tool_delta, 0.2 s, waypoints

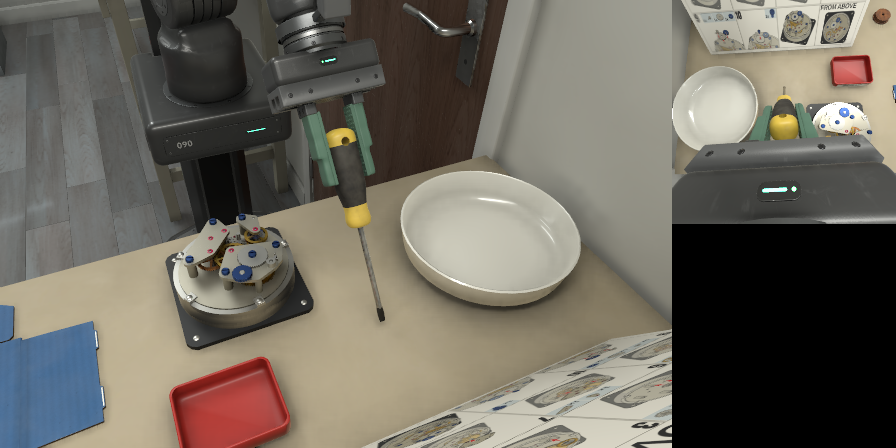R 14 330 431, 26 79 -55, -90 -1 -44, 32. Camera 485, 0 69 73, 100 -1 0

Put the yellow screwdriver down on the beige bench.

R459502510500489501469
